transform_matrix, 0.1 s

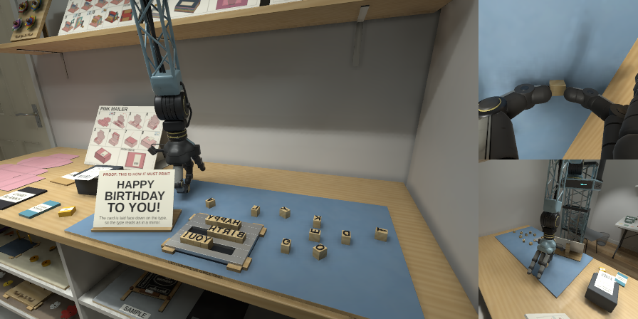R 721 195 29, 14 1 -99, 98 13 14, 17, tips 0 -22 158, 30 118 163, 0 18 160, -30 118 163. Camera 16 -167 374, 92 23 -31, 23 -97 -3
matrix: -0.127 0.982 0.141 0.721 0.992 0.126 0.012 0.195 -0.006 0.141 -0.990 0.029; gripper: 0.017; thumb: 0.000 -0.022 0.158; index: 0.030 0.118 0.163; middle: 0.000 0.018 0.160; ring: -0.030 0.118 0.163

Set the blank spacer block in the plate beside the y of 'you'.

gripper: 0.002; thumb: 0.000 -0.020 0.157; index: 0.030 0.115 0.165; middle: 0.000 0.016 0.159; ring: -0.030 0.117 0.164
